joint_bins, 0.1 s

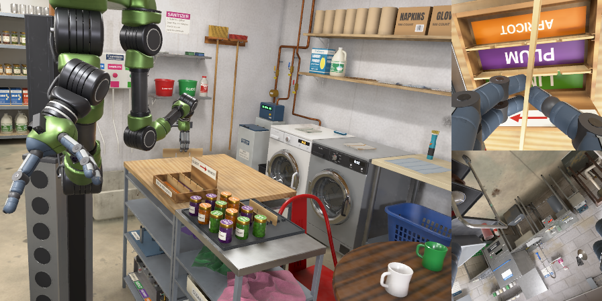R joints 59 12 135 -36 -111 -66, 287 -676 1304, 43 -70 -57, 88 19 43, 126, tips 0 -75 146, 12 74 147, -12 74 147. L joints 71 -4 119 -23 -91 -138, 171 575 1059, 7 -11 -99, -47 87 -13, 0, tips 0 8 144, 12 -7 146, -12 -7 146. Torso joints 814. Base. Camera 651 -1230 1549, -14 96 -25, 98 17 8

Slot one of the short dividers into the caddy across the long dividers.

128 128 128 128 128 128 255 128 128 128 128 128 128 128 128 128 131 128 115 125 137 139 0 128 128 128 128 128 128 128 128 128 128 128 128 128
